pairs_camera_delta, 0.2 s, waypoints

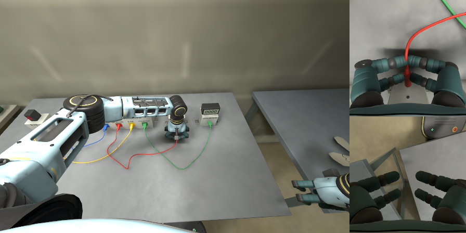R 426 260 429, 0 63 77, -98 -15 13, 24, tips 19 -20 109, 19 20 109, -19 20 109, -19 -20 109. L 10 106 699, 0 67 74, -100 -2 2, 0, tips 19 4 107, 19 -5 107, -19 -12 108, -19 10 107. Base. Head 12 50. Camera 638, 0 -64 -77

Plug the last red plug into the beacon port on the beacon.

R: position x=+0 y=+0 z=+0 grip=-1 thumb thumb_x=+0 thumb_y=+1 thumb_z=+0 index index_x=+0 index_y=+0 index_z=+0 middle middle_x=+0 middle_y=-1 middle_z=+0 ring ring_x=+0 ring_y=+0 ring_z=+0 | L: position x=+2 y=-20 z=+13 grip=+1 thumb thumb_x=+0 thumb_y=-15 thumb_z=-15 index index_x=+0 index_y=+21 index_z=-23 middle middle_x=+0 middle_y=+23 middle_z=-26 ring ring_x=+0 ring_y=-23 ring_z=-24 | base forward=+0 left=+0 turn_left=+0.0 | head pan=-0.1 tilt=+0.0
